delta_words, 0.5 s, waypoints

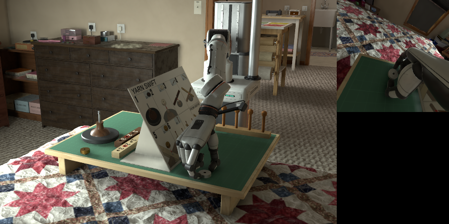R 116 577 1139, 13 98 -12, -67 -1 -75, 28, tips 23 32 154, 23 101 156, 9 61 105, -14 57 94, -30 55 85. Base. Camera 1348, 0 30 95, 100 0 0

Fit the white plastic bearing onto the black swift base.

R near 1 tipaway 0 close 9t501507500i501495500m500500500r500500500l500500500
